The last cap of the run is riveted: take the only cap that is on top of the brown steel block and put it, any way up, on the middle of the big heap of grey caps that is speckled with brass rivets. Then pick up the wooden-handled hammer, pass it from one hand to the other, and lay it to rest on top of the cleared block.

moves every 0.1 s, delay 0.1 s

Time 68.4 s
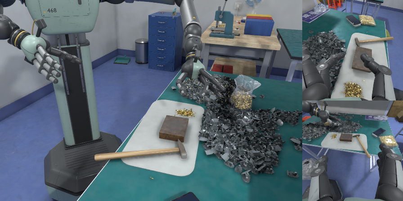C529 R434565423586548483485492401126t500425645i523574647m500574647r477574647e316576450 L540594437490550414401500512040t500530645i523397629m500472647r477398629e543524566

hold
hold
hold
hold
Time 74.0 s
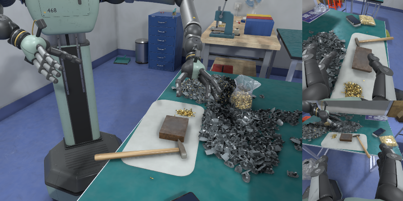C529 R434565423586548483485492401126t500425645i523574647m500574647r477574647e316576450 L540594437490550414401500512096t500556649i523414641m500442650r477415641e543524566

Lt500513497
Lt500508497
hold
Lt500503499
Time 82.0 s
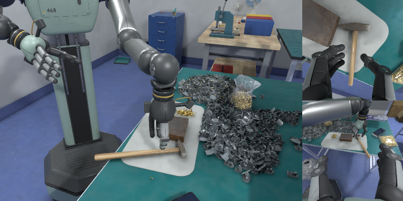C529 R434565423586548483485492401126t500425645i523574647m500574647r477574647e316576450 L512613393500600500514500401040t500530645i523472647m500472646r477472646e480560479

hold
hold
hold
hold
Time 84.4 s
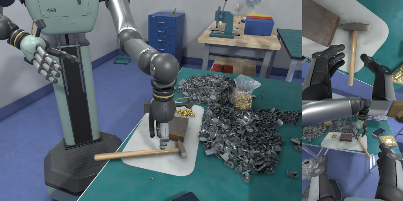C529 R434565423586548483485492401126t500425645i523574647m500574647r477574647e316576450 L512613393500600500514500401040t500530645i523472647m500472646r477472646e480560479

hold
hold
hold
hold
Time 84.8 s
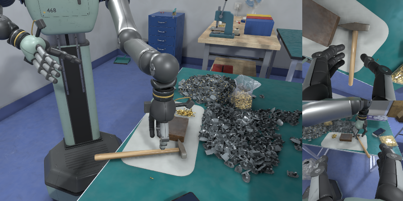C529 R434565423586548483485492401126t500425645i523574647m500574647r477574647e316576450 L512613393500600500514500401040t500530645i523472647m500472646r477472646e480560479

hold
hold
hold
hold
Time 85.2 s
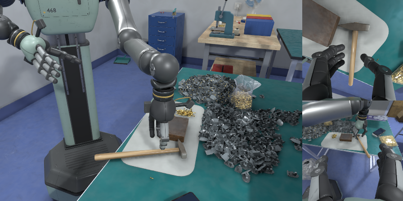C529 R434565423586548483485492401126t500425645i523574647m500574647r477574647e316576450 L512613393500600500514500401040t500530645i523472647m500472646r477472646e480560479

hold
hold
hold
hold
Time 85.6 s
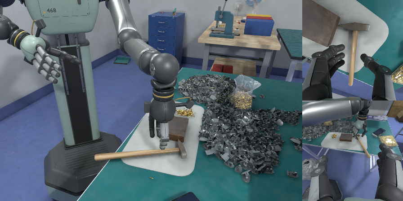C529 R434565423586548483485492401126t500425645i523574647m500574647r477574647e316576450 L512613393500600500514500401040t500530645i523472647m500472646r477472646e480560479

hold
hold
hold
hold
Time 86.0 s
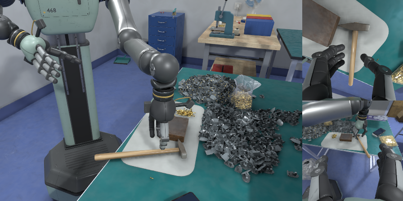C529 R434565423586548483485492401126t500425645i523574647m500574647r477574647e316576450 L512613393500600500514500401040t500530645i523472647m500472646r477472646e480560479

hold
hold
hold
hold
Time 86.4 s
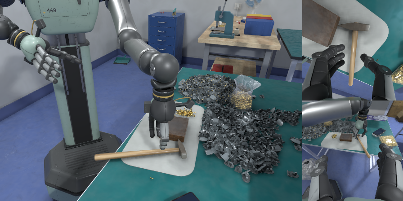C529 R434565423586548483485492401126t500425645i523574647m500574647r477574647e316576450 L512613393500600500514500401040t500530645i523472647m500472646r477472646e480560479

hold
hold
hold
hold
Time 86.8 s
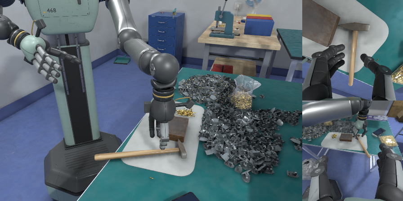C529 R434565423586548483485492401126t500425645i523574647m500574647r477574647e316576450 L512613393500600500514500401040t500530645i523472647m500472646r477472646e480560479

hold
hold
hold
hold
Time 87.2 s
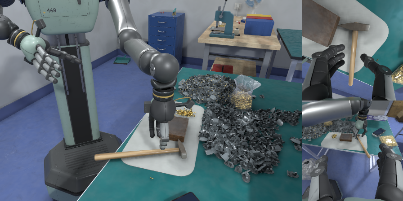C529 R434565423586548483485492401126t500425645i523574647m500574647r477574647e316576450 L512613393500600500514500401040t500530645i523472647m500472646r477472646e480560479

hold
hold
hold
hold
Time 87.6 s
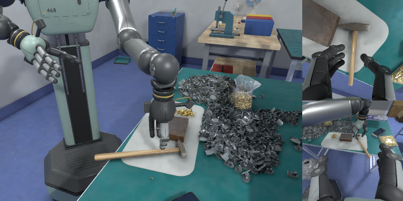C529 R434565423586548483485492401126t500425645i523574647m500574647r477574647e316576450 L512613393500600500514500401040t500530645i523472647m500472646r477472646e480560479

hold
hold
hold
hold
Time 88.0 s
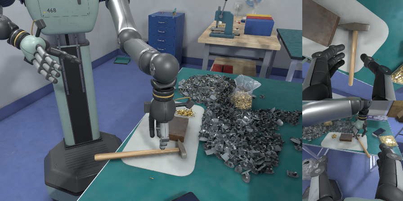C529 R434565423586548483485492401126t500425645i523574647m500574647r477574647e316576450 L512613393500600500514500401040t500530645i523472647m500472646r477472646e480560479

hold
hold
hold
hold
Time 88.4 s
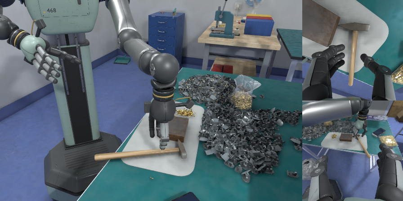C529 R434565423586548483485492401126t500425645i523574647m500574647r477574647e316576450 L512613393500600500514500401040t500530645i523472647m500472646r477472646e480560479

hold
hold
hold
hold
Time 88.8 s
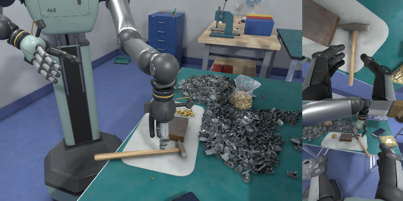C529 R434565423586548483485492401126t500425645i523574647m500574647r477574647e316576450 L512613393500600500514500401040t500530645i523472647m500472646r477472646e480560479

hold
hold
hold
hold
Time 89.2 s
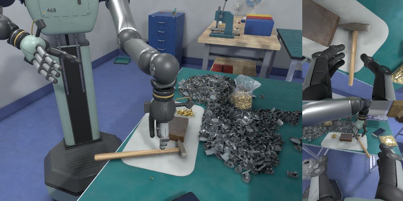C529 R434565423586548483485492401126t500425645i523574647m500574647r477574647e316576450 L512613393500600500514500401040t500530645i523472647m500472646r477472646e480560479

hold
hold
hold
hold
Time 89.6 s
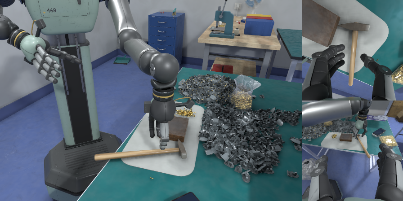C529 R434565423586548483485492401126t500425645i523574647m500574647r477574647e316576450 L512613393500600500514500401040t500530645i523472647m500472646r477472646e480560479

hold
hold
hold
hold
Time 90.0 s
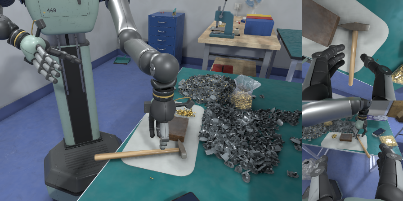C529 R434565423586548483485492401126t500425645i523574647m500574647r477574647e316576450 L512613393500600500514500401040t500530645i523472647m500472646r477472646e480560479

hold
hold
hold
hold
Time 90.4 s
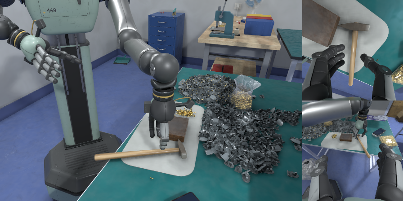C529 R434565423586548483485492401126t500425645i523574647m500574647r477574647e316576450 L512613393500600500514500401040t500530645i523472647m500472646r477472646e480560479

hold
hold
hold
hold
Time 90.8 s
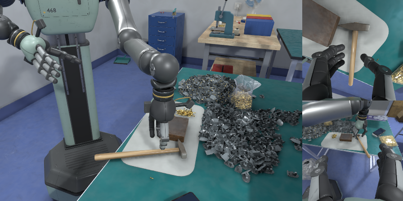C529 R434565423586548483485492401126t500425645i523574647m500574647r477574647e316576450 L512613393500600500514500401040t500530645i523472647m500472646r477472646e480560479

hold
Lt500498500i500502500m500501500r500502500
L501501502r500501500
L502503502t500493499i500504500m500503500r500503500
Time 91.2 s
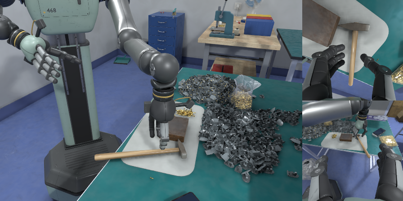C529 R434565423586548483485492401126t500425645i523574647m500574647r477574647e316576450 L513613393500600500514500401039t500529645i523473647m500472646r477473646e480560479

L503504502t500499500i500501500m500500501r500500501
L503503501m500501500r500501500
L503503501
L503503501e499493495
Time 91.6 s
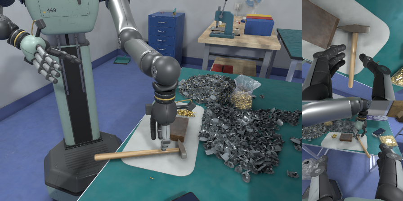C529 R434565423586548483485492401126t500425645i523574647m500574647r477574647e316576450 L514615393500600500514500401035t500527645i523474647m500474647r477474647e481559478

L503504502e499493495
L502503502e500493496
L503504502
L503504502
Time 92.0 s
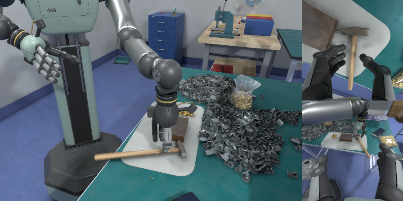C529 R434565423586548483485492401126t500425645i523574647m500574647r477574647e316575450 L515617393500600500514500401035t500527645i523474647m500474646r477474646e481558477

L502504502
L502503501
L502503501e499492495
L501503502e499492494
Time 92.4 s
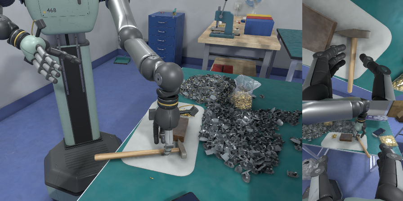C529 R434565423586548483485493401126t500425645i523574647m500574647r477574647e316575450 L516620393500600500514500401035t500527645i523474647m500474646r477474646e481557477

L500504502e499492496
L500505502e500493496
L500504502
L499504502
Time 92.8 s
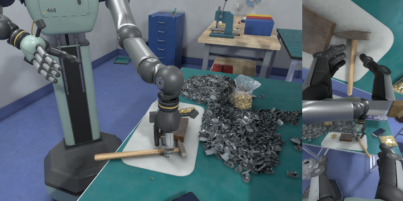C529 R434566423586548483485492401126t500425645i523574647m500574647r477574647e316575450 L517622393500600500514500401035t500527645i523474647m500474646r477474646e480555476

L499504502
L499504502
L500503502
L500499502
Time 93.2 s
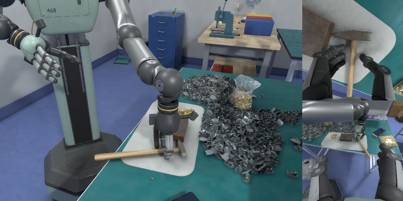C529 R434565423586548483485492401126t500425645i523574647m500574647r477574647e316576450 L516624393500600500514500401035t500527645i523474647m500474646r477474646e480554475

hold
hold
hold
Lt500501500
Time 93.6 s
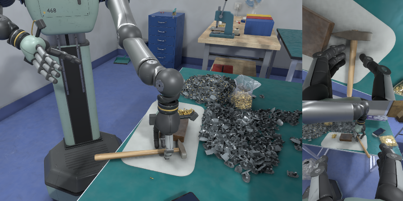C529 R434566423586548483485493401126t500425645i523574647m500574647r477574647e316576450 L516624393500600500514500401035t500527645i523474647m500474646r477474646e480554475

hold
Lt500501500
hold
hold
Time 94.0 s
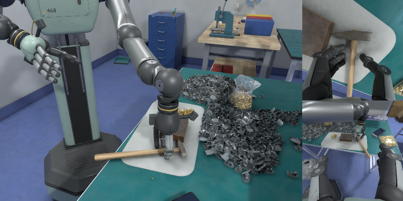C529 R434565423586548483485492401126t500425645i523574647m500574647r477574647e316576450 L516624393500600500514500401035t500527645i523474647m500474646r477474646e480554475

hold
Lt500501501
hold
hold
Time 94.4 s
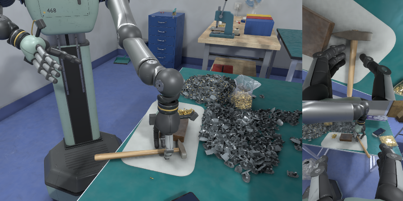C529 R434565423586548483485492401126t500425645i523574647m500574647r477574647e316576450 L516624393500600500514500401036t500527645i523474647m500474646r477474646e480554475

hold
Lt500502500
hold
hold
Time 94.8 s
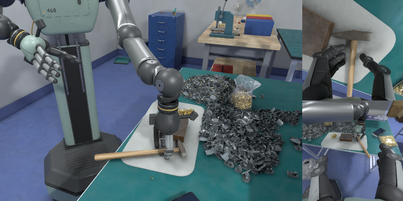C529 R434565423586548483485492401126t500425645i523574647m500574647r477574647e316576450 L516624393500600500514500401036t500528645i523474647m500474646r477474646e480554475

hold
Lt500501500
hold
hold
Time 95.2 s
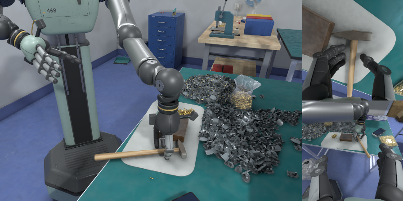C529 R434565423586548483485492401126t500425645i523574647m500574647r477574647e316576450 L517624393500600500514500401036t500528645i523474647m500474646r477474646e480554475

hold
hold
hold
hold
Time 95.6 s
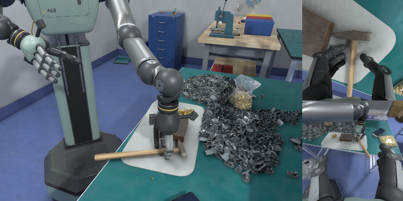C529 R434565423586548483485492401126t500425645i523574647m500574647r477574647e316576450 L517624393500600500514500401036t500528645i523474647m500474646r477474646e480554475

Lt500500501
hold
hold
Lt500500499
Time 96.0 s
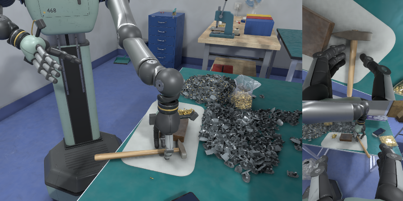C529 R434565423586548483485492401126t500425645i523574647m500574647r477574647e316576450 L517623393500600500514500401036t500528645i523474647m500474646r477474646e480554475

Lt500500499
hold
hold
hold
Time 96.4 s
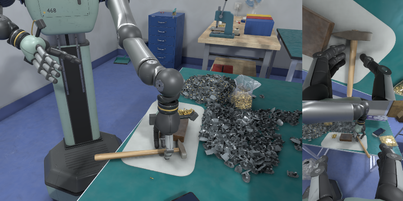C529 R434565423586548483485493401126t500425645i523574647m500574647r477574647e316576450 L517624393500600500514500401036t500528645i523474647m500474646r477474646e480554475

hold
hold
hold
hold
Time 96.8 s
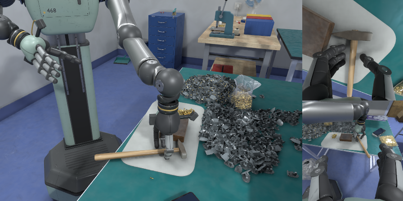C529 R434565423586548483485492401126t500425645i523574647m500574647r477574647e316576450 L516624393500600500514500401036t500528645i523474647m500474646r477474646e480554475

Lt500500501
hold
hold
hold
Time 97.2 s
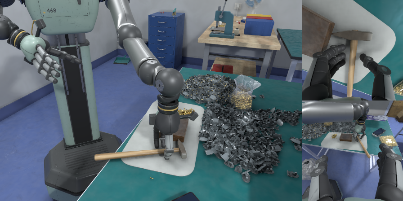C529 R434565423586548483485492401126t500425645i523574647m500574647r477574647e316576450 L516624393500600500514500401036t500528645i523474647m500474646r477474646e480554475

hold
hold
hold
hold
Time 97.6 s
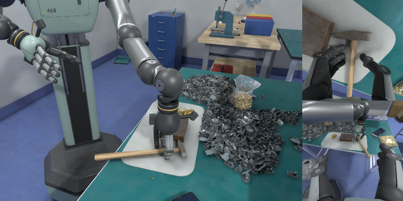C529 R434565423586548483485492401126t500425645i523574647m500574647r477574647e316576450 L517623393500600500514500401036t500528645i523474647m500474646r477474646e480554475

Lt500500499
hold
hold
hold
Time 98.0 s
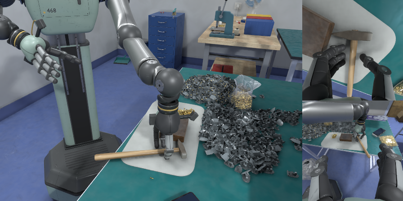C529 R434565423586548483485493401126t500425645i523574647m500574647r477574647e316576450 L516624393500600500514500401036t500528645i523474647m500474646r477474646e480554475

Lt500499500i500502500m500501500r500501500
Lt500496500i500505500m500504500r500504500
hold
Lt500496500i500505500m500504500r500504500
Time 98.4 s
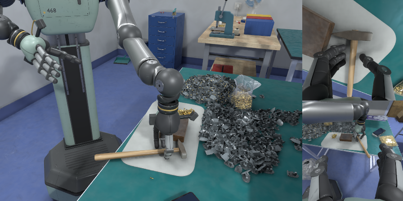C529 R434565423586548483485492401126t500425645i523574647m500574647r477574647e316576450 L516624393500600500514500401032t500526644i523477647m500476646r477476646e480554475

Lt500496500i500505500m500504500r500504500
Li500505500m500504500r500504500
Lt500496500i500505500m500504500r500504500
Li500505500m500504500r500504500
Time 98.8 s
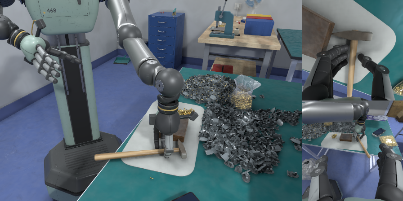C529 R434565423586548483485492401126t500425645i523574647m500574647r477574647e316576450 L516624393500600500514500401024t500522644i523482647m500481646r477481646e480554475

Lt500496500i500505500m500504500r500504500
Lt500496500i500505500m500504500r500504500
Li500501500m500504501r500504501
Lt500501500m500504500r500504500
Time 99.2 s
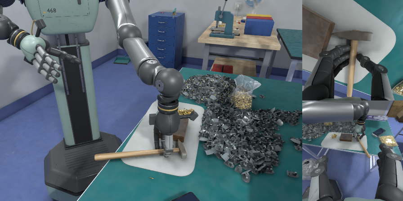C529 R434565423586548483485492401126t500425645i523574647m500574647r477574647e316576450 L516624393500600500514500401016t500519645i523486647m500485646r477485646e480554475

Lt500501500i500501499m500499500r500501500
Lt500492497i500506498m500503498r500504498
Lt500482493i500510497m500507497r500507497
Lt500477489i500513495m500512495r500511495
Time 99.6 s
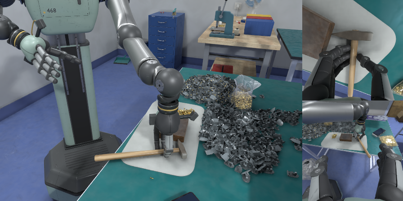C529 R434565423586548483485493401126t500425645i523574647m500574647r477574647e316576450 L516624393500600500514500401014t500518644i523487646m500486646r477487647e480554475

Lt500478490m500511496
Li500513495
hold
Lr500511496
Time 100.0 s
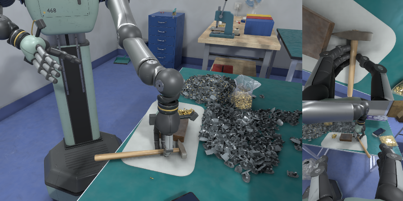C529 R434565423586548483485493401126t500425645i523574647m500574647r477574647e316576450 L516624393500600500514500401012t500516644i523487646m500487646r477487646e480554475

hold
hold
hold
L500499503
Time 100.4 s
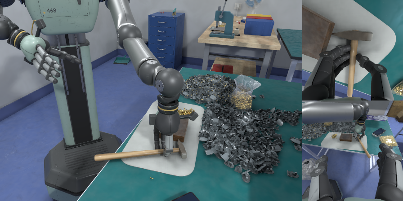C529 R434565423586548483485492401126t500425645i523574647m500574647r477574647e316576450 L516624393500600500514500401012t500516644i523487646m500487646r477487646e480554475

hold
hold
hold
hold
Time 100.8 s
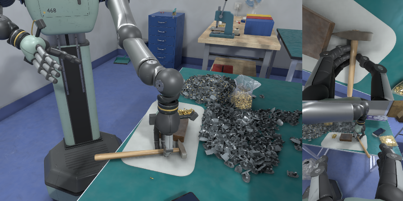C529 R434565423586548483485492401126t500425645i523574647m500574647r477574647e316576450 L516624393500600500514500401012t500516644i523487646m500487646r477487646e480555475

hold
hold
hold
hold
